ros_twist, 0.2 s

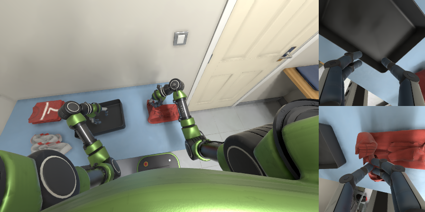R 488 -28 983, 0 31 -95, 0 -95 -31, 0, tips 0 -5 145, 12 7 146, -12 7 146. L 446 330 972, 0 -1 -100, 65 -76 1, 45, tips 0 31 146, 12 -30 147, -12 -30 147. Base. Head -8 62. Camera 97 -8 1703, 46 -7 -88, -14 -99 0

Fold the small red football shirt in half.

right_twist: {linear: {x: -0.001, y: -0.107, z: -0.014}, angular: {x: 0.17, y: 0.01, z: 0.00}}
right_gripper: {position: 0.000}
right_thumb: {thumb_x: 0.000, thumb_y: 0.000, thumb_z: 0.000}
right_index: {index_x: 0.000, index_y: 0.000, index_z: 0.000}
right_middle: {middle_x: 0.000, middle_y: 0.000, middle_z: 0.000}
left_twist: {linear: {x: 0.000, y: 0.000, z: 0.000}, angular: {x: 0.00, y: 0.00, z: 0.00}}
left_gripper: {position: 0.045}
left_thumb: {thumb_x: 0.000, thumb_y: 0.000, thumb_z: 0.000}
left_index: {index_x: 0.000, index_y: 0.000, index_z: 0.000}
left_middle: {middle_x: 0.000, middle_y: 0.000, middle_z: 0.000}
cmd_vel: {linear: {x: 0.000, y: 0.000}, angular: {z: 0.00}}
head: {pan: 0.00, tilt: 0.00}
